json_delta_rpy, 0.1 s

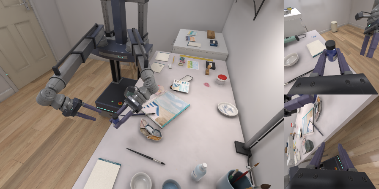R 774 239 794, -37 63 -68, 57 -42 -71, 44. L 827 384 859, 79 -46 -40, -50 -87 0, 31. Camera 1134 611 1363, -70 -23 -67, -32 95 1

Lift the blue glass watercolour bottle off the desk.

{"right": {"position": {"x": -0.6, "y": 0.0, "z": 10.0}}, "left": {"position": {"x": -0.2, "y": -0.1, "z": 10.0}, "grip": 0.00}}
